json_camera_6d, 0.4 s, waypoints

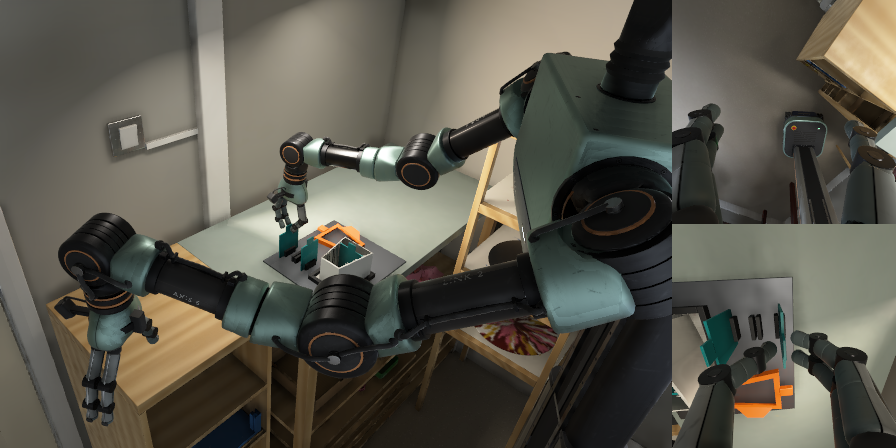R -127 2 1386, -14 79 60, -74 -48 46, 14, tips 0 -16 145, 12 15 147, -12 15 147. L -314 223 763, -8 82 57, 20 -54 82, 126, tips 0 75 145, 12 -74 147, -12 -74 147. Base. Camera 904, 9 -82 -57
{"right": {"position": [-0.127, 0.002, 1.386], "rotation": [-0.653, 0.378, -0.657, -0.744, -0.482, 0.462], "gripper": 0.014, "thumb": [0.000, -0.016, 0.145], "index": [0.012, 0.015, 0.147], "middle": [-0.012, 0.015, 0.147]}, "left": {"position": [-0.314, 0.223, 0.763], "rotation": [-0.976, -0.184, 0.120, 0.202, -0.543, 0.815], "gripper": 0.126, "thumb": [0.000, 0.075, 0.145], "index": [0.012, -0.074, 0.147], "middle": [-0.012, -0.074, 0.147]}, "base": [0.000, 0.000, 0.000]}

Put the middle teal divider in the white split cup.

{"right": {"position": [-0.127, 0.001, 1.386], "rotation": [-0.653, 0.378, -0.656, -0.744, -0.483, 0.462], "gripper": 0.000, "thumb": [0.000, -0.008, 0.145], "index": [0.012, 0.006, 0.146], "middle": [-0.012, 0.006, 0.146]}, "left": {"position": [-0.314, 0.223, 0.763], "rotation": [-0.976, -0.183, 0.121, 0.202, -0.542, 0.815], "gripper": 0.126, "thumb": [0.000, 0.075, 0.145], "index": [0.012, -0.074, 0.147], "middle": [-0.012, -0.074, 0.147]}, "base": [0.000, 0.000, 0.000]}
